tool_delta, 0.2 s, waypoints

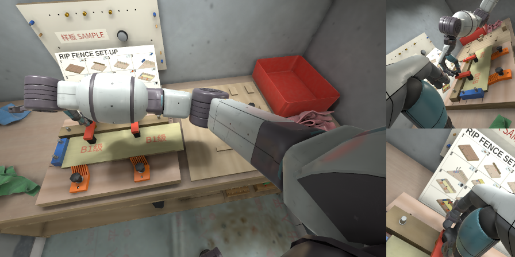R -430 523 436, -1 100 -1, -20 1 98, 24, tips 20 35 153, 35 79 155, 9 81 155. L -710 414 187, 26 94 23, -71 35 -62, 119, tips 21 14 152, 30 -130 154, 6 -130 154. Base. Head -27 54. Camera 654, 0 81 59, 100 0 0

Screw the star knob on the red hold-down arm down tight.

R499500500500498462501t501500500i500502500m500499499 L500499500m500500500 B500500500 E504500
